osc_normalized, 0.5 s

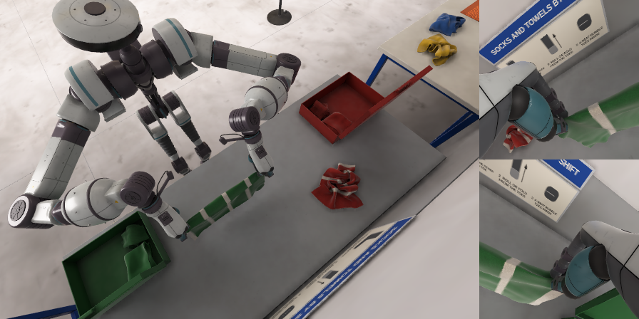R 673 -195 1120, 0 0 -100, 100 0 0, 0, tips 21 44 154, 30 62 155, 7 63 154. L 673 171 1121, 0 1 -100, -100 -1 0, 0, tips 21 -41 154, 30 -61 154, 7 -62 155. Base. Camera 942 -53 1988, -38 20 -90, 58 81 -7

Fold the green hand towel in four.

[0.006, -0.002, -0.128, 0.000, 0.000, 0.000, 1.00, 0.000, 0.000, 0.000, 0.000, 0.000, 0.000, 0.000, 0.000, 0.000, 0.006, -0.004, -0.138, 0.000, 0.000, 0.000, 1.00, 0.000, 0.000, 0.000, 0.000, 0.000, 0.000, 0.000, 0.000, 0.000, 0.000, 0.000, 0.000]
